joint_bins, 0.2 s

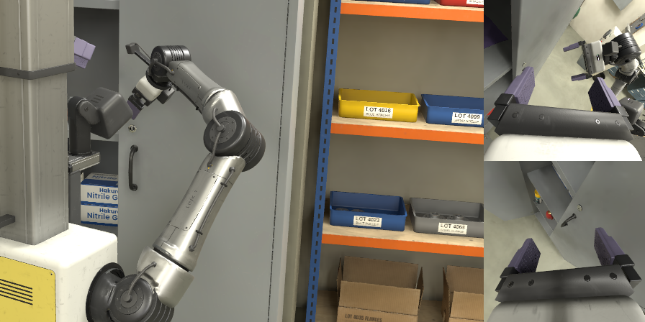R joints 144 16 -103 75 -39 60 -32, 491 57 490, 34 64 -69, 93 -9 37, 94. L joints 116 39 -41 83 -76 88 31, 454 203 589, 52 -76 -39, -67 -65 36, 94. Torso joints 121. Base. Camera -1165 -1003 917, 87 41 -28, 44 -90 5

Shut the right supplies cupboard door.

done
